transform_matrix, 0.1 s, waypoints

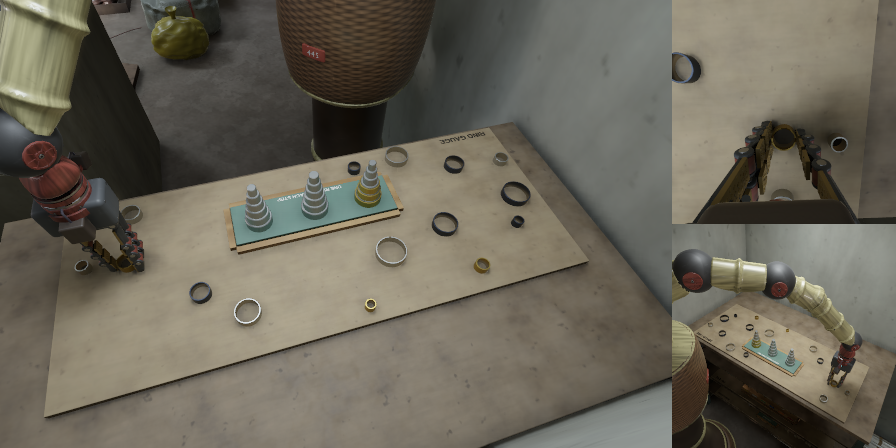R 786 -29 36, 0 0 -100, 73 -68 0, 31. Camera 887 446 635, -50 -27 -83, -51 86 3
matrix: 0.681 0.732 0.001 0.786 0.732 -0.681 0.002 -0.029 0.002 -0.001 -1.000 0.036; gripper: 0.031

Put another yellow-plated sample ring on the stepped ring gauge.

matrix: 0.680 0.733 0.006 0.780 0.733 -0.680 0.001 -0.023 0.005 0.003 -1.000 0.078; gripper: 0.022
